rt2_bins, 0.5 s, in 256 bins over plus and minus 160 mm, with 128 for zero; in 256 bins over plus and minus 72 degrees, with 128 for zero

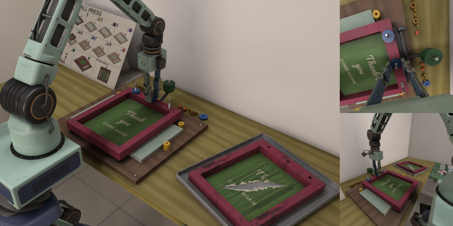R 525 -11 893, 0 0 -100, 100 -2 0, 33. Base. Camera -387 -781 1621, 66 49 -56, 62 -79 3

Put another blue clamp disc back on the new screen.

0 128 129 128 128 128 128 169 128 128 128
